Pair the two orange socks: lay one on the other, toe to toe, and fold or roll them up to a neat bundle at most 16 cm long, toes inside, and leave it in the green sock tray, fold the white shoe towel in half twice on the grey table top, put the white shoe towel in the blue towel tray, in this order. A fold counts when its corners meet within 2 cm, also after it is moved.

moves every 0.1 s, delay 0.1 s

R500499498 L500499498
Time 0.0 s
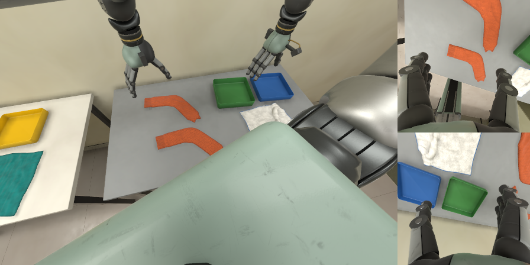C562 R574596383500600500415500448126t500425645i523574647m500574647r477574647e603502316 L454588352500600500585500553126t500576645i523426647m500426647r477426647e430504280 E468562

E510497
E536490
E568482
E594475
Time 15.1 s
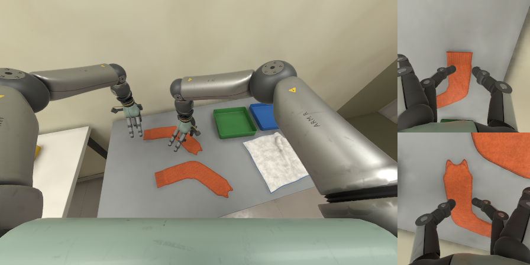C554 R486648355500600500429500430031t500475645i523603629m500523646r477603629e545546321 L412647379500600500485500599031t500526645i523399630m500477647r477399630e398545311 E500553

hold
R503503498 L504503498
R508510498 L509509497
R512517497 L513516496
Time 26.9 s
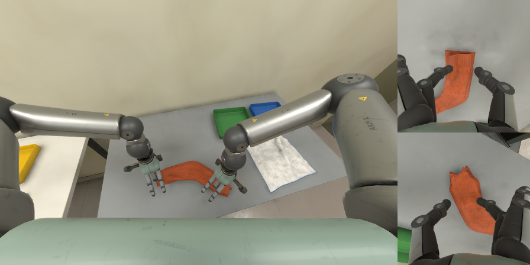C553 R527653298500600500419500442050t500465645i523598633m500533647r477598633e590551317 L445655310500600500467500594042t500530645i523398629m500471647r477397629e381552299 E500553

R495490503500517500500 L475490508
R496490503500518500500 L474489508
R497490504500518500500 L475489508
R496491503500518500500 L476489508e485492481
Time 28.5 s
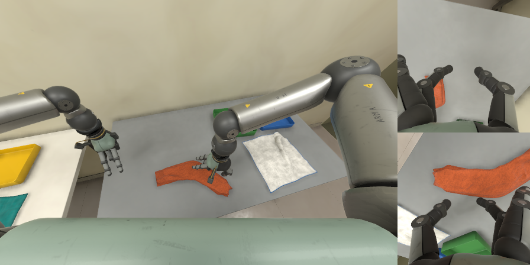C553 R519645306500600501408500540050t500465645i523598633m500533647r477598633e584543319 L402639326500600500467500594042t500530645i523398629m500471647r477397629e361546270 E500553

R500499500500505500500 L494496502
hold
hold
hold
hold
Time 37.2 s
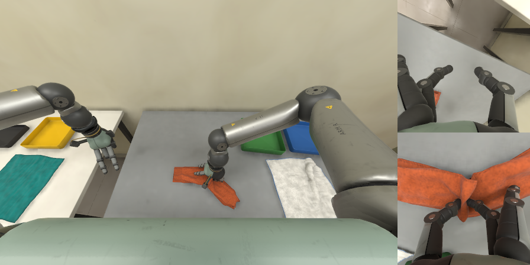C553 R518668306500600500413500549004t500489645i523585643m500511647r477585643e581561319 L400637327499600500467500594042t500530645i523398629m500471647r477397629e361544269 E500553

hold
R502497499
R502491499
R501481499
R501471499
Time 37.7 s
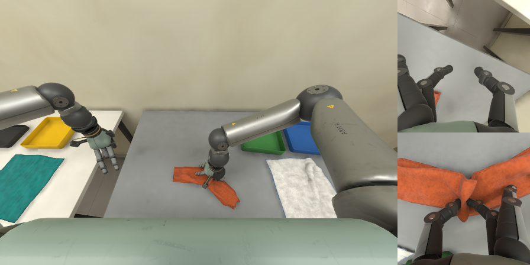C553 R518666305500600500413500549004t500489645i523583643m500511647r477583643e581559319 L400637326499600500467500594042t500530645i523398629m500471647r477397629e361544269 E500553

R501461499
R502454499e504464500 Le501499502
R503451501e503449498
R505449503e504449493
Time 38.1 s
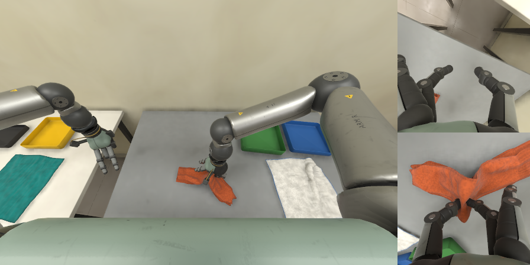C553 R518648305500600500413500549004t500489645i523583643m500511647r477583643e583543319 L400637326500600500467500594042t500530645i523398629m500471647r477397629e361544269 E500553

R508451504501499499500e510456490
R512451507e513452484
R515453510502499499500e517454481
R519457513502498499500e522466479
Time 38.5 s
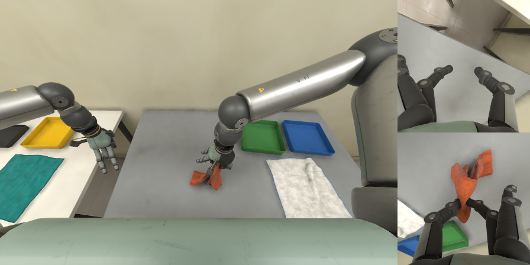C553 R522626309500600502412499548004t500489645i523583643m500511647r477583643e589522312 L400637326500600500467500594042t500530645i523398629m500471647r477397629e361544269 E500553

R524462517502497499500e526474478
R527466520503496499500e524471474
R531471523504496499500e524475472
R534475526505496498500
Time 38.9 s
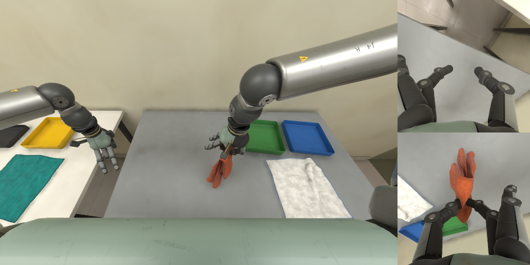C553 R532611317501600506410498544004t500489645i523583643m500511647r477583643e601510301 L400637326499600500467500594042t500530645i523398629m500471647r477397629e361544269 E500553

R537479527505496498500
R538482528505496498500e521489476
R539485529505496498500e518489477
R539487529505495498500e518498481
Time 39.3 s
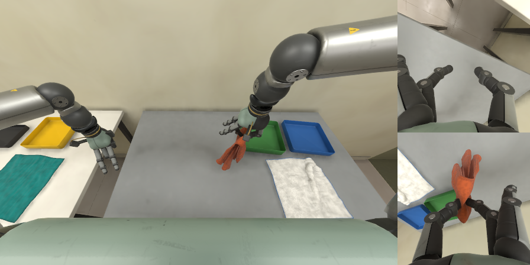C553 R546603328503599513408498539004t500489645i523583643m500511647r477583643e609507292 L400637327500600500467500594042t500530645i523398629m500471647r477397629e361544269 E500553

R540492530505495498500e520506485
R540495530506495498500e518509487
R541497531506495498500e517510488
R540498530506495498500e516512490
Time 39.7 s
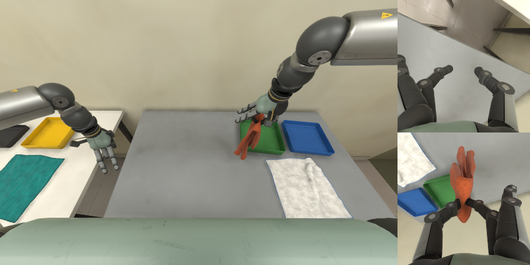C553 R565599343504598521405497531004t500489645i523583643m500511647r477583643e619510283 L400637327499600500467500594042t500530645i523398629m500471647r477397629e361544269 E500553

R540497531506495498500e515515492
R540498530506495498500e513514493
R540498530506495498500
R540498530506495498500
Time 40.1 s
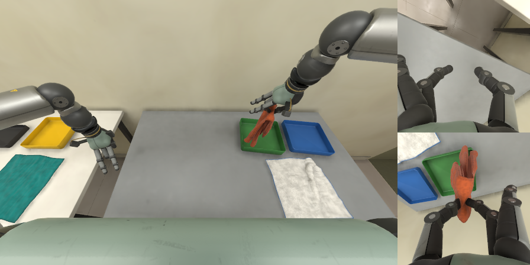C553 R583598357505595529403498523004t500489645i523583643m500511647r477583643e626516279 L400637326499600500467500594042t500530645i523398629m500471647r477397629e360544269 E500553

R540498530505495498500
R537497529505495498500e507514499
R531497524505496498500
R526499518504497499500
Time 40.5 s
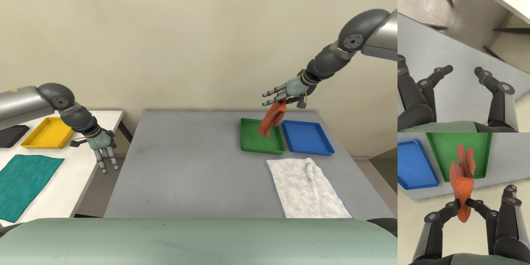C553 R598597369505593536401499517004t500489645i523583643m500511647r477583643e628520278 L400637326499600500467500594042t500530645i523398629m500471647r477397629e360544269 E500553

R517498513503498499500
R511498507502499499500
R505498503502499499500
Re501505502
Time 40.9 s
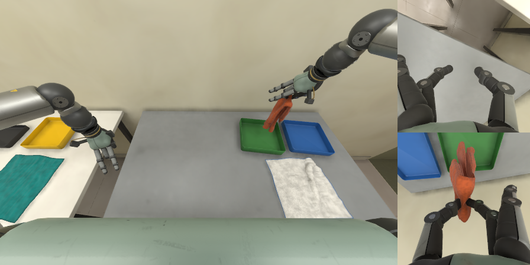C553 R607597375505592540401500513004t500489645i523583643m500511647r477583643e629522278 L400637326499600500467500594042t500530645i523398629m500471647r477397629e360544269 E500553

hold
hold
hold
hold
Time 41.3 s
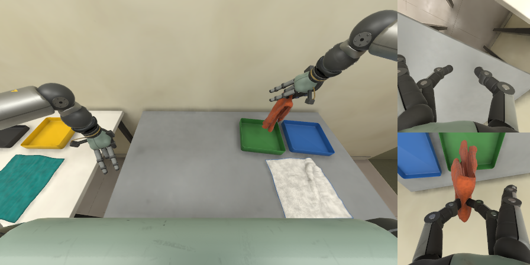C553 R607597375505591540401500513004t500489645i523583643m500511647r477583643e630523278 L400637326499600500467500594042t500530645i523398629m500471647r477397629e360544269 E500553

hold
hold
hold
hold
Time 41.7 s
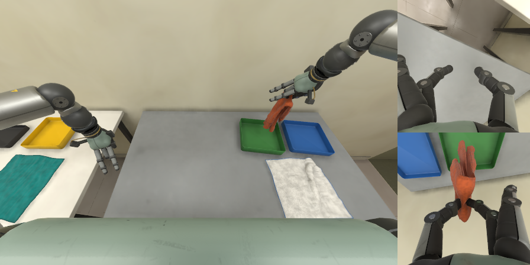C553 R607597375505591540401500513004t500489645i523583643m500511647r477583643e630523278 L400637326499600500467500594042t500530645i523398629m500471647r477397629e360544269 E500553

hold
hold
hold
hold
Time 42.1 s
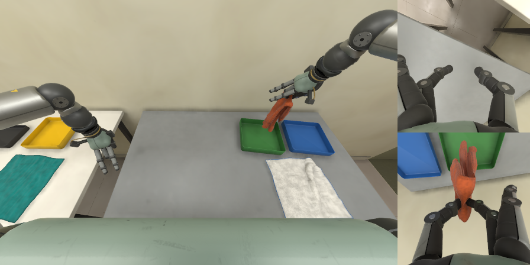C553 R607597375505591540401500513004t500489645i523583643m500511647r477583643e630523278 L400637326499600500467500594042t500530645i523398629m500471647r477397629e360544269 E500553

hold
hold
hold
hold
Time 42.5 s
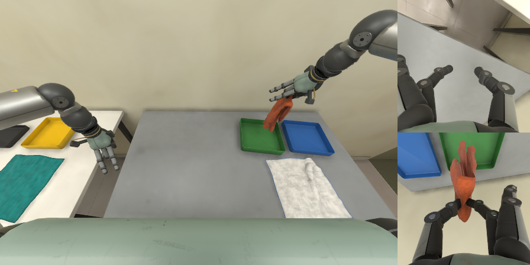C553 R607597375505591540401500513004t500489645i523583643m500511647r477583643e630523278 L400637326499600500467500594042t500530645i523398629m500471647r477397629e360544269 E500553

hold
R501505497
R503513495
R506523493500501500500e506516499
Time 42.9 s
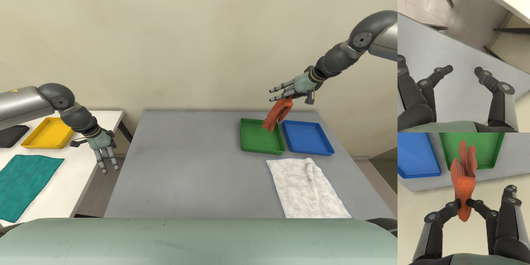C553 R607598375505591540401500513004t500489645i523583643m500511647r477583643e630524278 L400637326499600500467500594042t500530645i523398629m500471647r477397629e360544269 E500553

R508532491e508521497
R510537490500501500500e508524497
R508537490500501500500e507525498
R499533492500501500500e503519502
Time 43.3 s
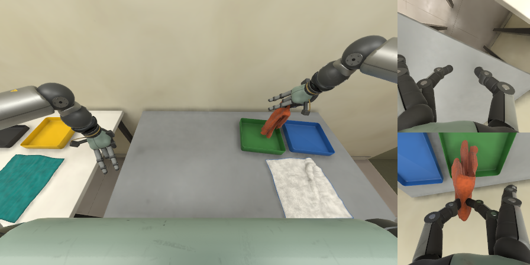C553 R610611372506592540401500514004t500489645i523583643m500511647r477583643e634532276 L400637326499600500467500594042t500530645i523398629m500471647r477397629e360544269 E500553

R488528495501501500500e498510507
R475520500
R465516502
R462514504
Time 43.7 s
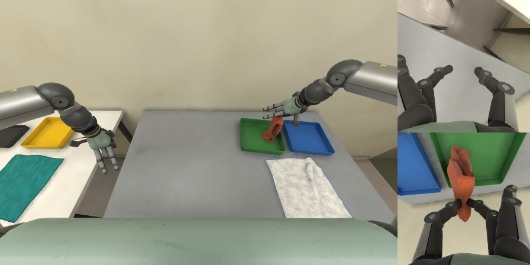C553 R606623371506591540401500516004t500489645i523583643m500511647r477583643e633537278 L399637326499600500467500594042t500530645i523398629m500471647r477397629e360544269 E500553

R463517505
R466523504
R471527503e482506524
R475529502499501501500
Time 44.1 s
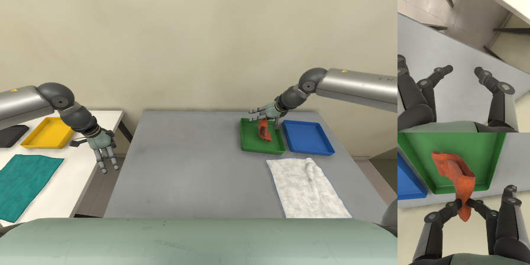C553 R590632373507591540401500516004t500489645i523583643m500511647r477583643e627539288 L400637326499600500467500594042t500530645i523398629m500471647r477397629e361544269 E500553

R480528501498502501500
R494524497496505501500
R509517494494508502500
R520514492492511503500
